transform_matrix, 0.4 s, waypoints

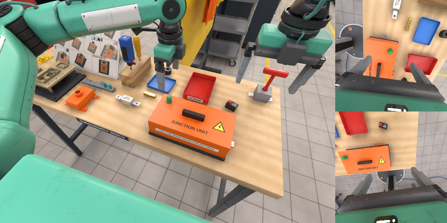R 491 -100 289, 0 0 -100, 0 -100 0, 110. L 545 162 206, 0 0 -100, 100 -7 0, 110. Base. Camera 129 25 545, 60 21 -77, 32 -95 0
right matrix: 1.000 -0.001 -0.002 0.491 -0.001 -1.000 -0.001 -0.100 -0.002 0.001 -1.000 0.289; gripper: 0.110
left matrix: 0.073 0.997 -0.005 0.545 0.997 -0.073 0.005 0.162 0.005 -0.005 -1.000 0.206; gripper: 0.110
base: 0.000 0.000 0.000

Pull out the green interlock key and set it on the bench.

right matrix: 1.000 -0.001 -0.001 0.491 -0.001 -1.000 -0.001 -0.099 -0.001 0.001 -1.000 0.290
left matrix: 0.066 0.998 -0.002 0.543 0.998 -0.066 0.000 0.162 -0.001 -0.002 -1.000 0.196; gripper: 0.070
base: 0.000 -0.001 0.001
